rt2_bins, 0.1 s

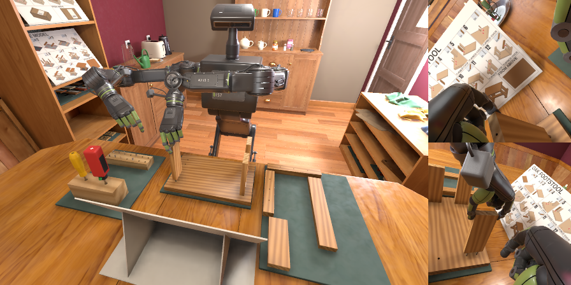R 450 -291 1008, -17 25 -95, 59 80 11, 45, tips 15 6 121, 15 89 123, 7 43 74, -10 40 66, -21 39 59. L 487 -129 972, -1 14 -99, -100 -1 0, 36, tips 15 -12 125, 15 -81 126, 6 -45 63, -10 -43 56, -22 -41 51. Base. Camera 1055 164 1397, -81 -20 -56, -24 97 0

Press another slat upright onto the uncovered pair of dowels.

0 128 128 128 128 128 128 134 128 128 128 128 128 128 128 128 128 128 128 128 128 128 128 128 128 128 128 128 128 200 128 128 128 128 128 128 128 128 128 128 128 128 128 128 128 128 128 128
